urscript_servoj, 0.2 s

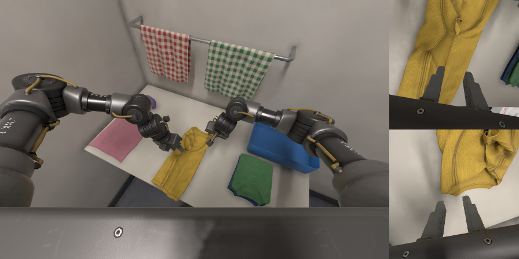R joints 59 21 -82 93 -69 -44 168, 538 -99 96, 34 12 -93, 31 92 23, 29. L joints 79 27 -108 113 -51 -17 -29, 425 81 146, 3 -35 -94, -31 -89 32, 32. Torso joints 855. Base. Head 0 56. Camera 121 0 759, 56 0 -83, 0 -100 0
servoj([1.0335, 0.3660, -1.4250, 1.6156, -1.2051, -0.7633, 2.9401]) # right
rq_move(188) # right
servoj([1.3875, 0.4641, -1.8924, 1.9806, -0.8872, -0.2889, -0.4981]) # left
rq_move(181) # left
set_torso([0.855])
set_base([0.000, 0.000, 0.0000])
set_head([0.0007, 0.9767])

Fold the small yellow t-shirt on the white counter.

servoj([1.0332, 0.3655, -1.4248, 1.6149, -1.2052, -0.7630, 2.9389]) # right
servoj([1.3872, 0.4651, -1.8863, 1.9757, -0.8930, -0.2851, -0.4598]) # left
set_base([0.000, 0.000, 0.0001])
